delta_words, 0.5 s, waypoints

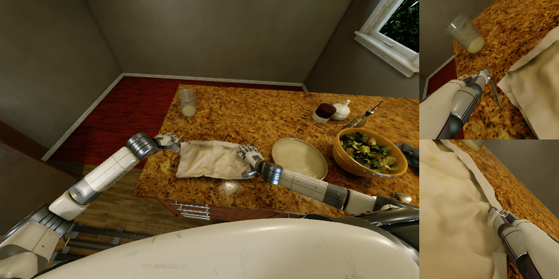R 205 702 360, -4 98 17, -22 -18 96, 28, tips 55 104 74, 27 144 97, 4 150 106, -18 145 97, -40 123 85. L -195 576 353, 0 100 -3, -9 -3 -100, 28, tips 55 -104 74, 26 -140 101, 4 -153 102, -17 -142 101, -40 -123 85. Base. Head -9 53. Camera 1597, 0 80 60, 100 0 0

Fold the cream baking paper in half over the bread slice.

R right 7 up 44 away 1 tipnear 5 cw 2 tipright 1 open 1t501499501i500500499m500503498r500500500l500500500 L right 0 open 1t500500500i500497496m501501501r500497496l500500500 B500500500 E499500
